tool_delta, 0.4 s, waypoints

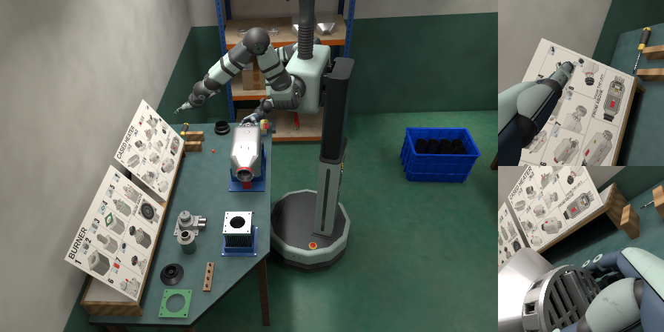R -87 1148 1520, -1 2 -100, -98 17 2, 79, tips 14 -8 104, 18 83 106, 3 84 105, -11 81 102. L -303 908 1291, 1 100 -1, 82 -1 -58, 22, tips 47 -87 62, 22 -119 84, 4 -126 89, -15 -121 82. Base. Camera 2060, -5 68 73, 100 7 0

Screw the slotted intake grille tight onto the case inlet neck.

R500501501500499509485t500529502i500486501m500492501r501495501 L499500500500500500501t500501500i500498497m500497496r500499500 B500500500
